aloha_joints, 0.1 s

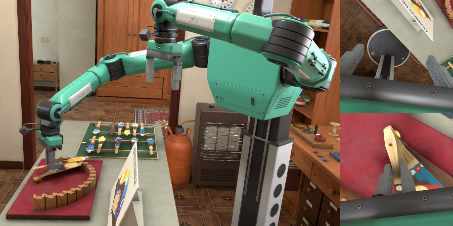R joints 71 44 -92 64 -96 70 24, 688 -397 85, 1 0 -100, -4 -100 0, 15. L joints 106 17 -86 99 107 -97 84, 498 -8 460, 0 0 -100, 0 -100 0, 110. Torso joints 751. Base. Camera 1213 806 672, -65 -70 -27, -74 66 7
[1.850, 0.293, -1.492, 1.728, 1.863, -1.688, 1.463, 1.00, 1.245, 0.765, -1.607, 1.119, -1.671, 1.222, 0.416, 0.13, 0.751, 0.000, 0.000, 0.000]

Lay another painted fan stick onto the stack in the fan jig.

[1.850, 0.293, -1.492, 1.729, 1.863, -1.688, 1.463, 1.00, 1.242, 0.765, -1.607, 1.114, -1.672, 1.219, 0.411, 0.00, 0.751, 0.000, 0.000, 0.000]
